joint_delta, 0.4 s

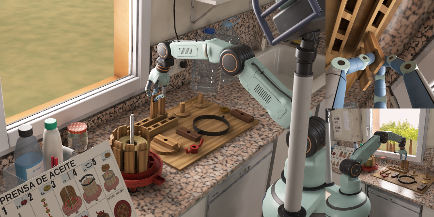R joints 4 49 51 2 58 -2, 725 -50 146, 29 0 -96, 96 -5 29, 4, tips 0 -18 146, 5 4 146, -4 3 146. Torso joints 306. Base. Camera -494 1439 1060, 55 -70 -45, -77 -63 4

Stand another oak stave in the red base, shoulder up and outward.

R494467494498533502533t500531480i467480466m535479464 B500500500
